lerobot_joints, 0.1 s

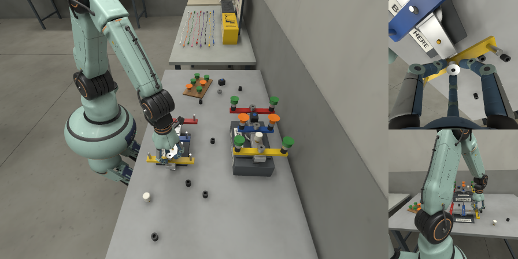R joints 37 13 122 10 37 16, 301 -235 103, 1 0 -100, 49 -87 0, 29, tips 0 -22 147, 19 11 147, -20 11 147. Torso joints 246. Base. Camera 451 -675 723, -8 68 -73, 100 8 -3
{"j1.pos": 36.9, "j2.pos": 13.1, "j3.pos": 122.2, "j4.pos": 9.8, "j5.pos": 37.4, "j6.pos": 16.1, "grip.pos": 20, "thumb_x.pos": 0.0, "thumb_y.pos": -22.3, "thumb_z.pos": 146.6, "index_x.pos": 19.3, "index_y.pos": 11.3, "index_z.pos": 147.0, "middle_x.pos": -19.8, "middle_y.pos": 11.0, "middle_z.pos": 146.8, "t1.pos": 245.9, "forward.pos": 0.0, "left.pos": 0.0, "turn_left.pos": 0.0}

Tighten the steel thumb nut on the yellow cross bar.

{"j1.pos": 36.7, "j2.pos": 13.1, "j3.pos": 122.0, "j4.pos": 9.1, "j5.pos": 37.6, "j6.pos": -11.6, "grip.pos": 20, "thumb_x.pos": 0.0, "thumb_y.pos": -22.1, "thumb_z.pos": 146.5, "index_x.pos": 19.0, "index_y.pos": 11.0, "index_z.pos": 146.8, "middle_x.pos": -19.1, "middle_y.pos": 10.4, "middle_z.pos": 146.7, "t1.pos": 245.9, "forward.pos": 0.1, "left.pos": 0.0, "turn_left.pos": 0.0}
